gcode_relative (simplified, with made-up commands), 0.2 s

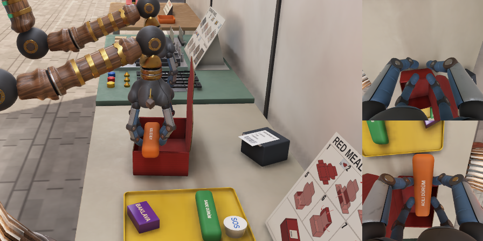R 580 -147 142, 1 -1 -100, -63 77 -1, 66, tips 0 -43 178, 45 1 179, 1 43 178, -43 -1 178. L 657 220 177, 21 -3 -98, 78 61 15, 35, tips 0 27 179, 28 0 179, 0 -28 179, -28 0 179. Base. Camera 486 -1291 705, 14 90 -41, 99 -14 3

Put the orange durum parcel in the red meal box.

T1 G91 G1 X24.2 Y52.9 Z-1.1 A0.2 B0.4 C-1.1 S51.1
T2 G91 G1 X0.5 Y0.3 Z-0.4
